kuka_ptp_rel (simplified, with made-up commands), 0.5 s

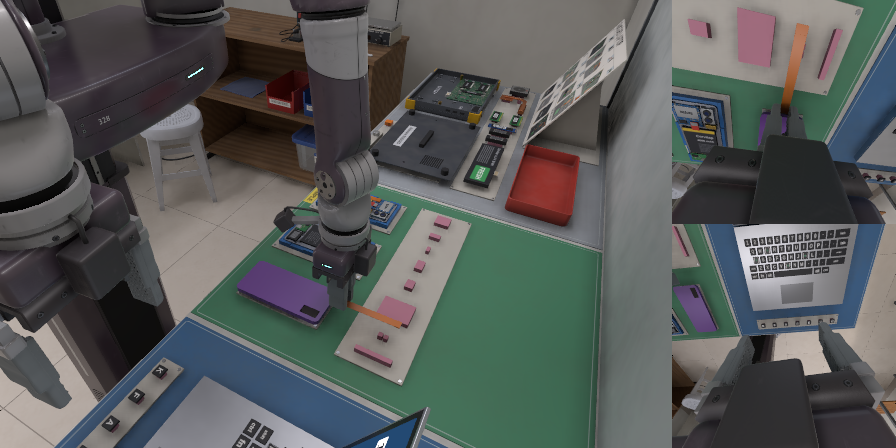R joints 22 15 23 130 0 12 -22, 299 -287 1065, 0 0 -100, 0 -100 0, 94. L joints -28 68 13 90 1 9 21, 407 4 853, 1 -1 -100, -10 -99 1, 12. Torso joints 866. Base. Camera 550 -417 1362, -27 73 -63, 93 37 2

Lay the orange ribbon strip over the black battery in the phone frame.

R: PTP_REL {A1 0.06, A2 0.05, A3 0.00, A4 -0.05, A5 0.03, A6 0.01, A7 -0.09}
L: PTP_REL {A1 9.16, A2 -7.41, A3 10.41, A4 14.95, A5 -2.36, A6 -17.92, A7 -6.83}
L: GRIP(9.0)
